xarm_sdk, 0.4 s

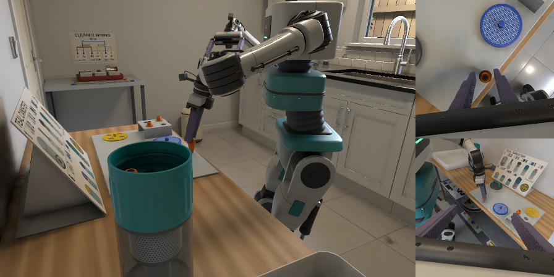R 314 -262 336, 19 85 -48, 97 -24 -4, 128. L 403 119 76, 25 -5 -97, -23 -97 0, 42. Camera 261 1101 429, 8 -94 -34, -100 -9 1
right.set_servo_cartesian([314.1, -261.6, 335.6, -174.8, -61.0, 71.5])
right.set_gripper_position(850)
left.set_servo_cartesian([403.1, 119.0, 75.9, -179.8, -14.8, -13.1])
left.set_gripper_position(279)

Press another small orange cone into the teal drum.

right.set_servo_cartesian([314.0, -261.5, 335.7, -174.8, -61.0, 71.4])
left.set_servo_cartesian([404.5, 119.0, 71.8, -179.8, -14.9, -13.1])
left.set_gripper_position(13)
